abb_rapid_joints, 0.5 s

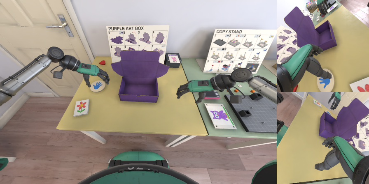R joints 13 71 -14 113 97 -63 -49, 417 -267 851, 1 2 -100, 36 93 2, 80, tips 15 -1 124, 21 94 125, 4 94 125, -12 95 122, -28 96 107. L joints 51 56 -42 91 99 -73 -58, 511 234 869, 2 -5 -100, -22 97 -5, 90, tips 15 5 124, 21 -100 125, 4 -99 125, -12 -99 122, -27 -95 107. Torso joints 236. Base. Head 0 45. Camera 137 0 1279, 61 0 -79, 0 -100 0
T_ROB_R: MoveAbsJ [12.8,70.7,-13.8,113.3,97.0,-63.1,-49.0], vmax, fine, tool0;
T_ROB_R: g_MoveTo 79.9;
T_ROB_R: Set_thumb [14.8,-0.8,124.1];
T_ROB_R: Set_index [20.8,93.7,125.1];
T_ROB_R: Set_middle [3.9,94.4,125.2];
T_ROB_R: Set_ring [-12.5,94.9,121.6];
T_ROB_R: Set_little [-27.5,95.8,106.7];
T_ROB_L: MoveAbsJ [50.9,56.0,-42.4,90.8,98.6,-72.7,-57.9], vmax, fine, tool0;
T_ROB_L: g_MoveTo 89.9;
T_ROB_L: Set_thumb [15.2,5.5,124.3];
T_ROB_L: Set_index [20.8,-99.6,125.3];
T_ROB_L: Set_middle [3.5,-99.2,125.4];
T_ROB_L: Set_ring [-12.5,-99.3,122.1];
T_ROB_L: Set_little [-27.1,-94.5,107.1];
Set_torso [235.7];
Set_base [0.0,0.0,0.0];
Set_head [0.1,45.0];

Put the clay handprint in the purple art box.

T_ROB_R: MoveAbsJ [12.8,70.8,-13.7,113.3,97.1,-63.0,-49.0], vmax, fine, tool0;
T_ROB_R: g_MoveTo 79.8;
T_ROB_R: Set_thumb [15.0,-0.8,123.9];
T_ROB_R: Set_index [20.3,93.9,124.9];
T_ROB_R: Set_middle [3.7,93.7,125.0];
T_ROB_R: Set_ring [-12.5,95.1,121.6];
T_ROB_R: Set_little [-27.3,95.7,107.2];
T_ROB_L: MoveAbsJ [51.7,51.2,-42.5,76.1,92.5,-65.6,-58.9], vmax, fine, tool0;
T_ROB_L: g_MoveTo 95.7;
T_ROB_L: Set_thumb [15.3,12.7,123.4];
T_ROB_L: Set_index [20.7,-105.6,124.4];
T_ROB_L: Set_middle [3.6,-105.5,125.2];
T_ROB_L: Set_ring [-12.5,-106.3,121.1];
T_ROB_L: Set_little [-27.7,-104.4,102.4];
Set_base [-0.1,0.0,0.0];
